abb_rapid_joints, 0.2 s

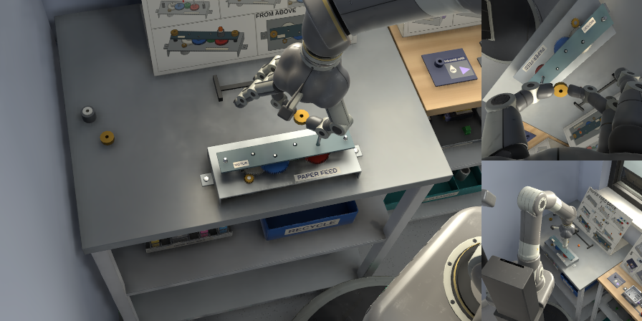R joints -7 12 -17 131 -2 41 -38, 456 -56 117, 5 1 -100, 98 19 5, 21, tips 0 -25 158, 30 100 173, 0 19 160, -30 100 174. Torso joints 682. Base. Camera 144 446 1004, 32 -37 -87, -71 -70 4
MoveAbsJ [-7.1,11.7,-17.2,130.9,-2.4,41.0,-37.7], vmax, fine, tool0;
g_MoveTo 20.9;
Set_thumb [0.0,-24.8,157.7];
Set_index [30.3,100.2,173.5];
Set_middle [0.0,19.4,160.3];
Set_ring [-30.3,100.0,173.6];
Set_torso [682.1];
Set_base [0.0,0.0,0.0];

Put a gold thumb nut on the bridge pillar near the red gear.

MoveAbsJ [-2.0,9.2,-18.0,135.2,-2.5,39.7,-48.9], vmax, fine, tool0;
g_MoveTo 6.4;
Set_thumb [0.0,-22.3,156.4];
Set_index [30.3,100.3,173.4];
Set_middle [0.0,15.1,158.2];
Set_ring [-30.3,100.1,173.6];
